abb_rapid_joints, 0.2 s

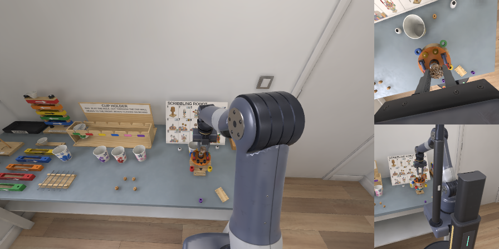R joints -12 32 86 0 61 11, 504 97 964, 1 0 -100, 2 -100 0, 31. Torso joints 493. Base. Camera 26 158 1528, 76 3 -65, 5 -100 0
MoveAbsJ [-12.4,32.3,85.8,-0.3,61.4,11.3], vmax, fine, tool0;
g_MoveTo 30.7;
Set_torso [493.1];
Set_base [0.0,0.0,0.0];

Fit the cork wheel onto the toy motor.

MoveAbsJ [-12.4,32.7,86.1,-0.3,60.8,10.8], vmax, fine, tool0;
g_MoveTo 0.0;
